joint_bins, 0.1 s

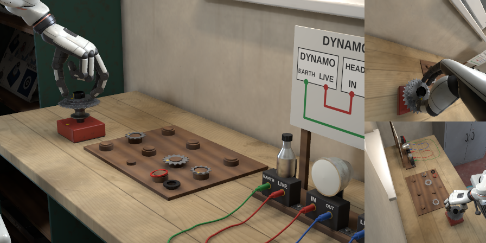R joints -50 -1 109 -61 79 67, 469 297 135, -1 0 -100, 90 -43 -1, 59, tips 21 26 177, 33 106 178, 9 106 178, -14 57 94, -30 56 83. Torso joints 361. Camera 16 -1311 581, 41 86 -31, 90 -43 -1

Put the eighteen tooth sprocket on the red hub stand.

131 123 129 128 129 124 110 128 129 128 128 128 128 128 128 128 128 128 128 128 127 128 128
